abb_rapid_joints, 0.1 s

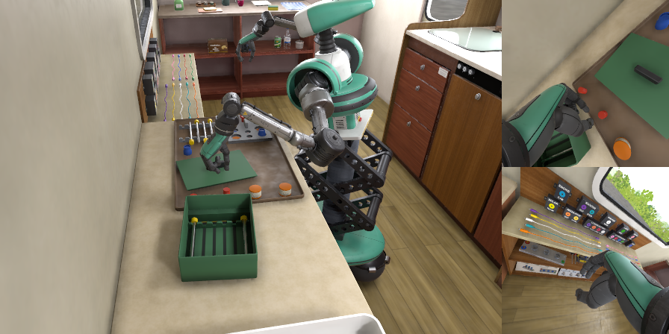R joints 106 66 -73 112 76 -77 37, 558 -233 179, 0 1 -100, 99 17 0, 30, tips 15 25 124, 24 69 125, 7 69 125, -10 40 66, -21 39 60. L joints -42 53 90 104 73 -103 4, 231 637 120, -28 -16 -95, -80 -50 32, 5, tips 15 -33 125, 16 -61 126, 6 -44 74, -10 -40 66, -22 -39 60. Torso joints 153. Base. Camera -277 1524 779, 35 -77 -54, -91 -42 0
T_ROB_R: MoveAbsJ [106.0,66.0,-72.9,112.0,76.1,-76.9,36.7], vmax, fine, tool0;
T_ROB_R: g_MoveTo 29.5;
T_ROB_R: Set_thumb [15.3,24.7,123.9];
T_ROB_R: Set_index [23.9,69.5,125.4];
T_ROB_R: Set_middle [6.6,69.0,125.0];
T_ROB_R: Set_ring [-10.0,39.8,66.4];
T_ROB_R: Set_little [-21.4,38.8,59.8];
T_ROB_L: MoveAbsJ [-42.4,53.1,90.5,104.0,73.2,-102.8,3.7], vmax, fine, tool0;
T_ROB_L: g_MoveTo 4.6;
T_ROB_L: Set_thumb [14.6,-32.9,124.6];
T_ROB_L: Set_index [15.7,-61.2,125.8];
T_ROB_L: Set_middle [6.1,-43.8,74.1];
T_ROB_L: Set_ring [-10.1,-40.0,66.1];
T_ROB_L: Set_little [-21.5,-39.2,59.6];
Set_torso [153.1];
Set_base [0.0,0.0,0.0];

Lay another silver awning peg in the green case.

T_ROB_R: MoveAbsJ [105.9,66.1,-73.0,112.1,76.1,-76.7,36.7], vmax, fine, tool0;
T_ROB_R: g_MoveTo 29.7;
T_ROB_R: Set_thumb [15.4,24.4,124.0];
T_ROB_R: Set_index [23.9,69.4,125.4];
T_ROB_R: Set_middle [6.6,68.5,124.5];
T_ROB_R: Set_ring [-10.0,39.8,66.5];
T_ROB_R: Set_little [-21.2,38.8,59.8];
T_ROB_L: MoveAbsJ [-40.7,53.6,86.5,112.5,73.3,-101.2,13.3], vmax, fine, tool0;
T_ROB_L: Set_thumb [14.7,-32.8,124.5];
T_ROB_L: Set_index [14.8,-61.4,125.8];
T_ROB_L: Set_middle [6.3,-43.7,73.9];
T_ROB_L: Set_ring [-10.2,-39.9,65.9];
T_ROB_L: Set_little [-21.3,-39.3,59.9];
Set_torso [154.0];
Set_base [-0.1,-0.1,0.0];
